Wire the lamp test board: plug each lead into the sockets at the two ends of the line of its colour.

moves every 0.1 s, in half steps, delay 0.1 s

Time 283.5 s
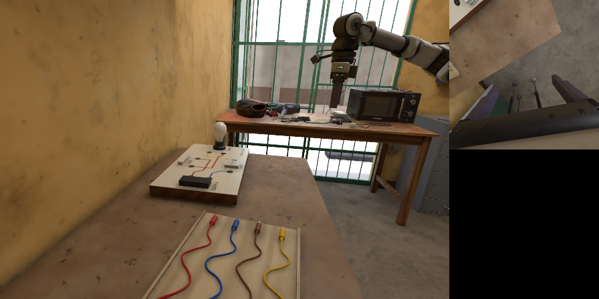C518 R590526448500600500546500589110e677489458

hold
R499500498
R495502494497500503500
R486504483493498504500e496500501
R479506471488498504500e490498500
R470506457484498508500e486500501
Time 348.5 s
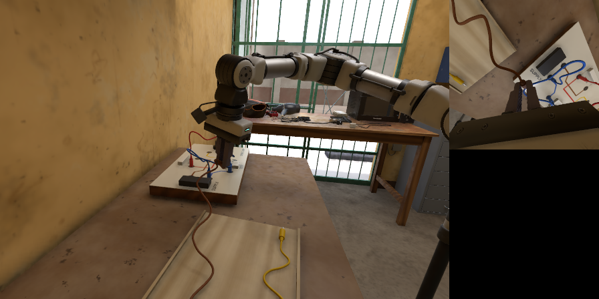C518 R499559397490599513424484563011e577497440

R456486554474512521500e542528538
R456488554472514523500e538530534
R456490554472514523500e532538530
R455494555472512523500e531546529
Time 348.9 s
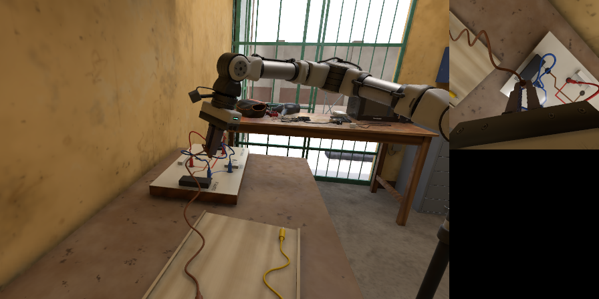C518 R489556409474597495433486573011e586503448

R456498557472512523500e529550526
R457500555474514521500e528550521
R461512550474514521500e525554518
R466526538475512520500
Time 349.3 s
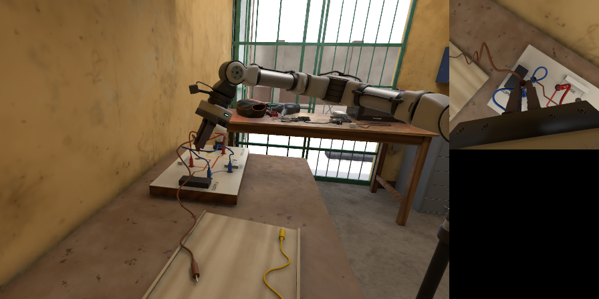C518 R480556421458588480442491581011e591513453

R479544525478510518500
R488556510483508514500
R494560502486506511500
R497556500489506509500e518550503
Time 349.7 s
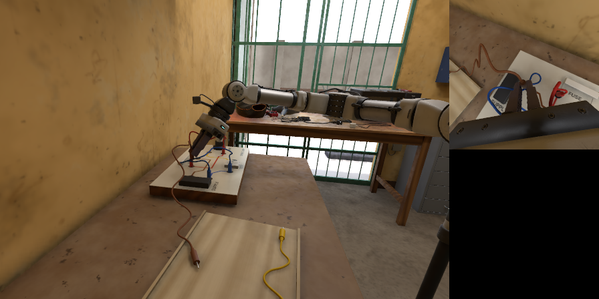C518 R476564425447580471448497586011e596527456

R500544500492504506500e515532503
R499528498494502505500
R499514498497502503500
hold
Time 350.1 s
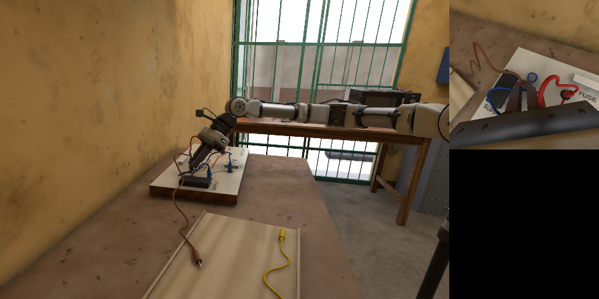C518 R476574425442575467451500587011e599535456

hold
hold
hold
R498486501
R496474501500500503500
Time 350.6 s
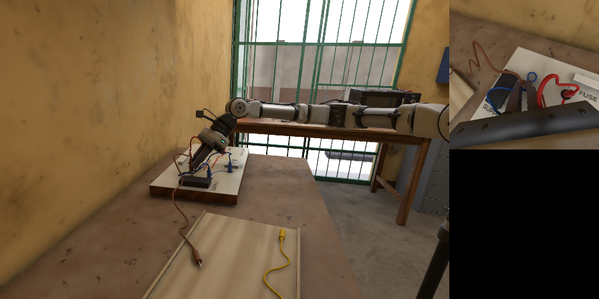C518 R476574425442575468452500588011e599536456

R485476491
R476490483501500502500
R480512485
R492528494
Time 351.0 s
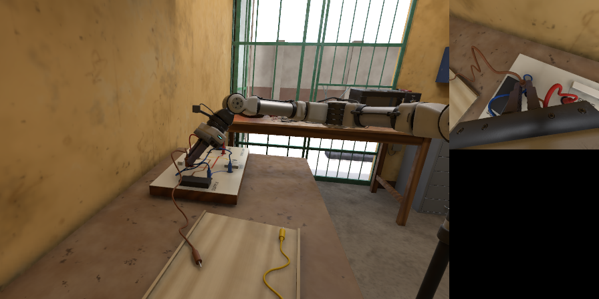C518 R472570423441574468452499588011e597534455

R499530498
R503522503e503508500
R514512511e516500507
R528504521
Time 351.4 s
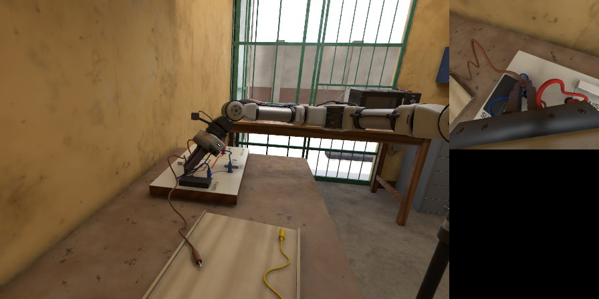C518 R472576423441574468452499588011e596537455

R537500529
R539500532
R537500529
R526500520
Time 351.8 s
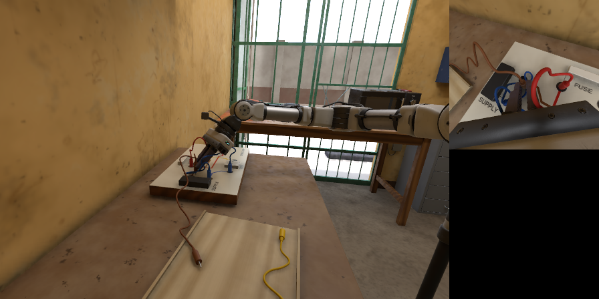C518 R480576429440574468452499588011e603538458

R500496500
R475494479e474488493
R464494472e463486489
R468494477e468490490
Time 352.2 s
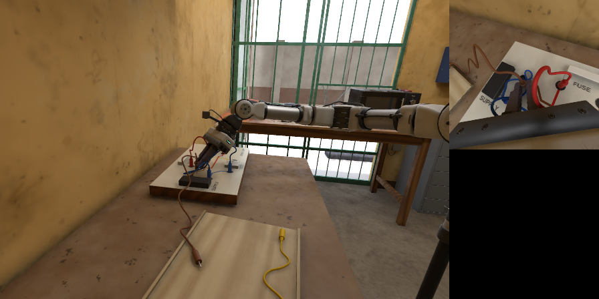C518 R479575428441574468451499587011e604537458

R481494487
R494498492
hold
hold
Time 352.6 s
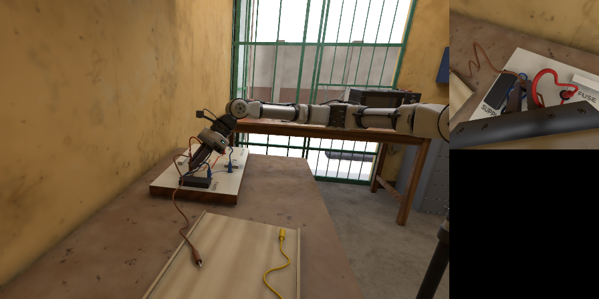C518 R475574425441574468452499588011e600536456

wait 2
R500504503500500497500
R498510501
R500514500
R500518500
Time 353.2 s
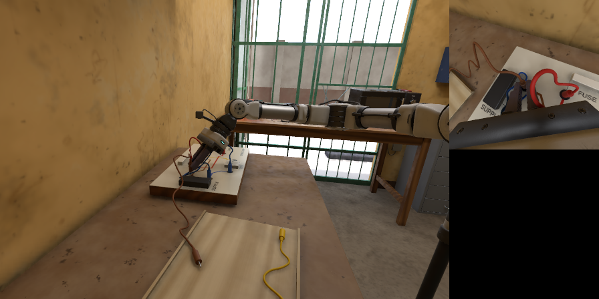C518 R475575426442575468452500588011e599536456

R500522500
R500530500
R501534502
R501538502
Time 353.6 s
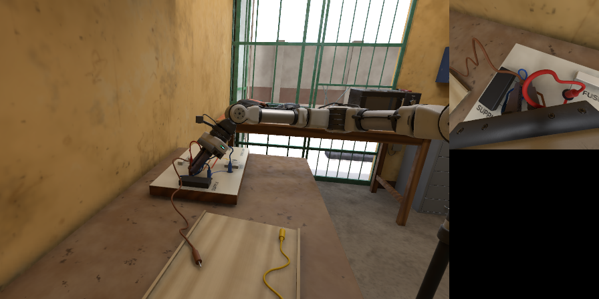C518 R475579425441574468452500588011e599539456

R501538502
hold
R498530501502500490500
R498524501e490490498
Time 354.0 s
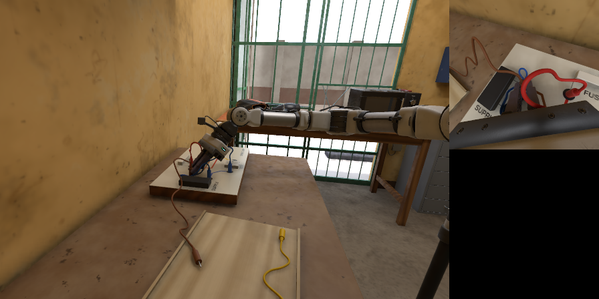C518 R475579425439572467452498587011e600541456

R498518501e492486499
R501514502
R501512502
hold
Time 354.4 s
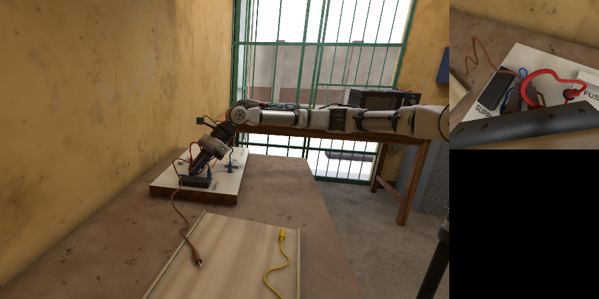C518 R475579425441574468451499587011e600539456

hold
R501522502
R501532502
R501540502
R500546503
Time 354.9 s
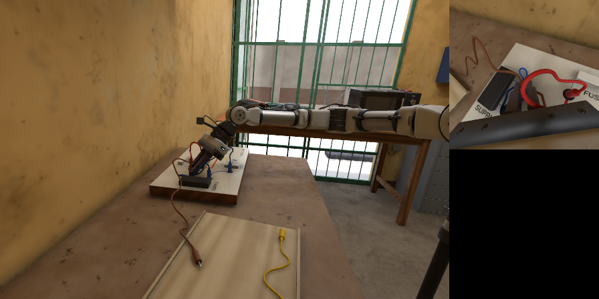C518 R475579425440573468451499587011e600540456

R500548503
R500546503
R500534503
R498524501
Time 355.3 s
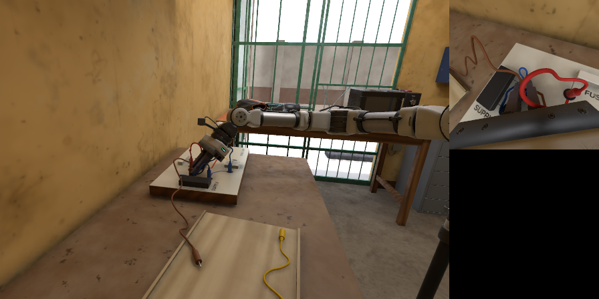C518 R475580425439572467451499587012e600541456

R498516501
R500508503
hold
R501508502
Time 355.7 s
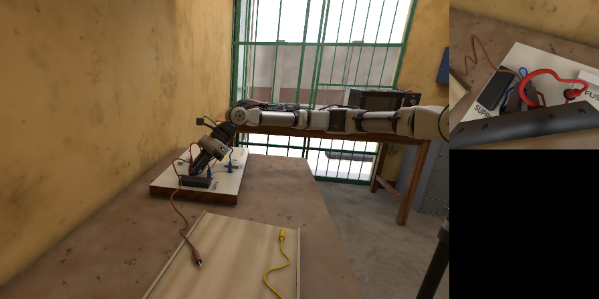C518 R475580425441574468451499587011e599540456

hold
hold
R501508502500500497510
R501508502500500497507
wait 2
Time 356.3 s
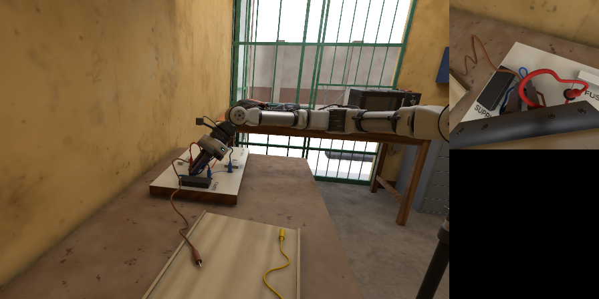C518 R475580425441574468451499587011e599540456

hold
hold
R497494500
R496486498
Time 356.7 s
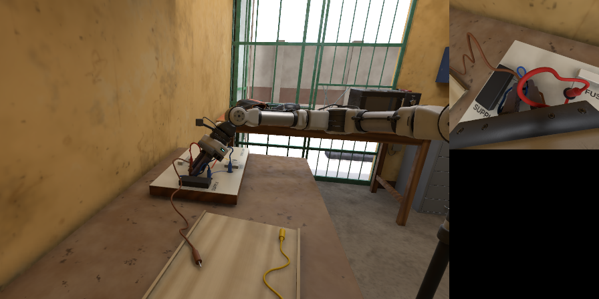C518 R475581425442575468451500587018e599540456

R495478497e493480501
R493474495
R495474497
R496478498
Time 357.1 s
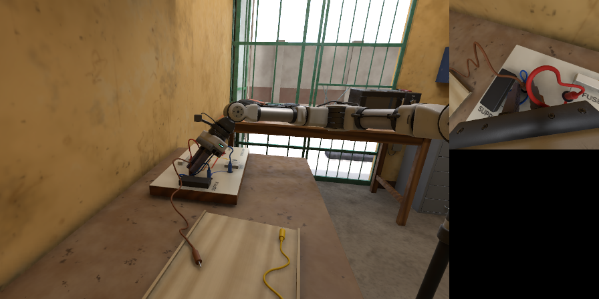C518 R474577425442575468451500587018e598536456

R496484498
hold
hold
R501500502500500500482
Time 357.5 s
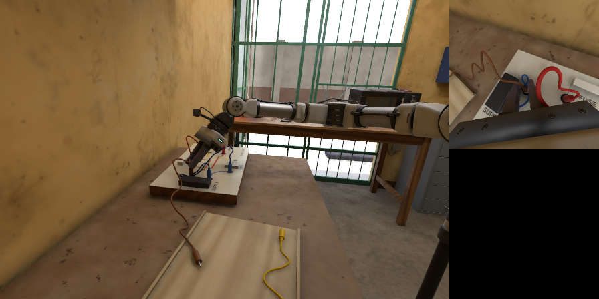C518 R473573424442575468451500587018e597535455

hold
R500500500
hold
R500504500
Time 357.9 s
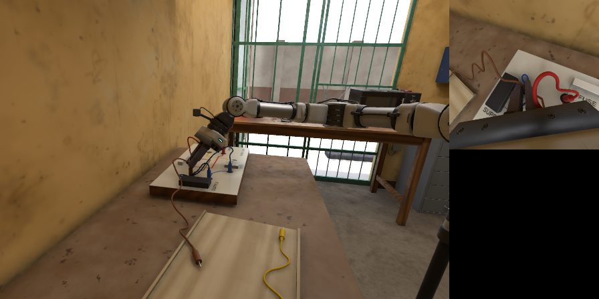C518 R474573424442575468451500587007e597535455

R500514500
R500528500
R500542500
R498550501
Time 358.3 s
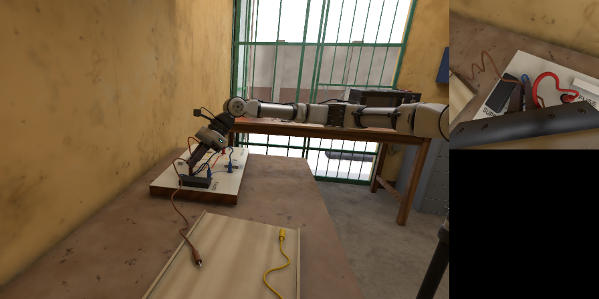C518 R474573424441574468451499587006e597536455

R498550501
R497546500
R497536500
R497526500e490492498
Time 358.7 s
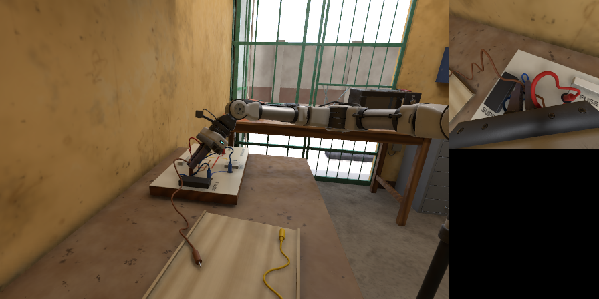C518 R474574424439572467451499587006e598538455

R496518498e490488498
R496512498
R497510500
hold
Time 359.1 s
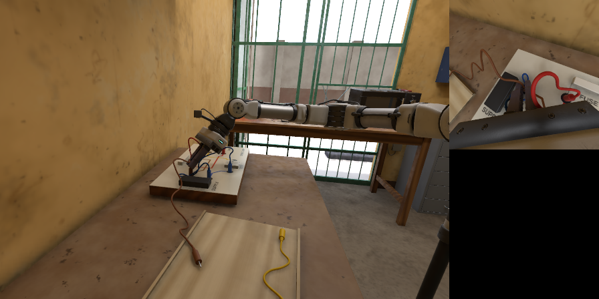C518 R474574424441574468451500587006e597536456

hold
R497504500
R497498500
R497496500
hold
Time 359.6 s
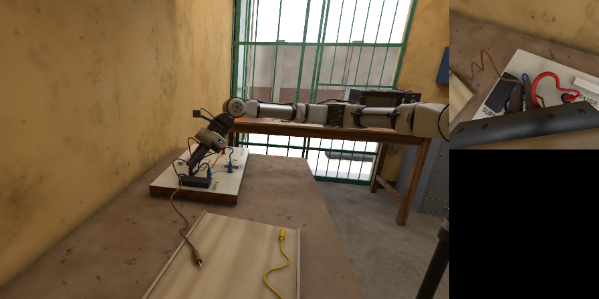C518 R474574424442575468451500587006e597535455

hold
hold
R500500500500500500512
hold
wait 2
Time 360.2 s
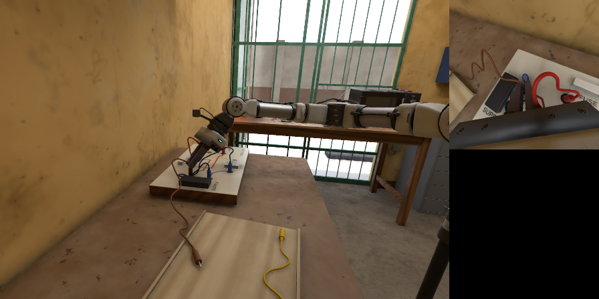C518 R473574424442575468451500587009e597535455

hold
hold
R501506502
R505516503
R509524505
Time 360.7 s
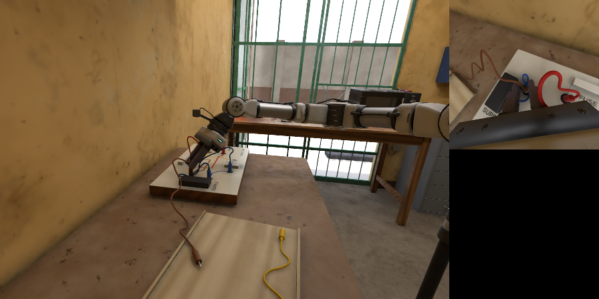C518 R474574424442575468451500587018e597535455

R509524505
R507518505
hold
hold
